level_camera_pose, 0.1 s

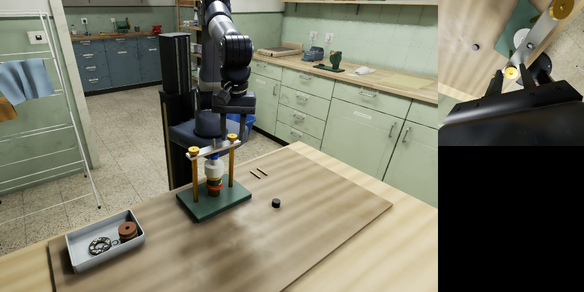R 41 331 664, 0 100 0, -100 0 6, 38. Base. Camera 1360, 0 48 88, 100 -1 0
R510583416500600500400500506038 B500500500

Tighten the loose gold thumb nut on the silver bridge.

R510583416500600500400500506017
